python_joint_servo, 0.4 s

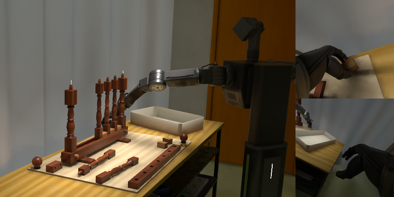R joints 105 83 -106 93 137 -55 -40, 493 -357 275, -1 40 -92, 77 59 25, 45, tips 13 11 105, 20 68 106, 5 68 106, -8 34 56, -18 33 50. L joints 81 57 -121 53 61 -40 92, 565 603 38, 8 2 -100, -44 -90 -5, 32, tips 12 -17 104, 20 -60 105, 5 -62 105, -8 -34 55, -18 -33 50. Torso joints 746. Base. Camera -1574 1432 658, 88 -44 -19, -44 -90 4
right.servo_j([1.830, 1.452, -1.846, 1.619, 2.399, -0.966, -0.691])
right.gripper.move(0.045)
right.move_thumb(0.013, 0.011, 0.105)
right.move_index(0.020, 0.068, 0.106)
right.move_middle(0.005, 0.068, 0.106)
right.move_ring(-0.008, 0.034, 0.056)
right.move_little(-0.018, 0.033, 0.050)
left.servo_j([1.411, 0.996, -2.116, 0.934, 1.056, -0.701, 1.606])
left.gripper.move(0.032)
left.move_thumb(0.012, -0.017, 0.104)
left.move_index(0.020, -0.060, 0.105)
left.move_middle(0.005, -0.062, 0.105)
left.move_ring(-0.008, -0.034, 0.055)
left.move_little(-0.018, -0.033, 0.050)
torso.move(0.746)
base.move(0.000, 0.000, 0.000)

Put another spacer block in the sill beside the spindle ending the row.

right.move_ring(-0.008, 0.034, 0.055)
left.servo_j([1.411, 0.996, -2.116, 0.934, 1.055, -0.701, 1.606])
left.gripper.move(0.012)
left.move_thumb(0.012, -0.019, 0.104)
left.move_index(0.020, -0.057, 0.105)
left.move_middle(0.005, -0.055, 0.105)
left.move_little(-0.018, -0.032, 0.049)
